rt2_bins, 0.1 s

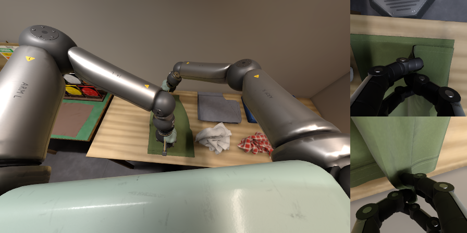R 740 10 847, 45 25 -86, 10 94 33, 1, tips 0 -4 141, 23 -2 144, 0 15 149, -23 -12 140. L 331 17 894, 0 1 -100, 18 98 1, 0, tips 0 4 142, 23 10 140, 0 -12 149, -23 8 141. Base. Head -5 58. Camera 125 -6 1477, 52 -5 -85, -9 -100 0

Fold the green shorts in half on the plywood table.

0 127 125 125 128 128 128 255 128 128 128 128 128 128 128 128 128 128 128 128 127 123 122 128 128 128 255 128 128 128 128 128 128 128 128 128 128 128 128 128 128 128 128 128
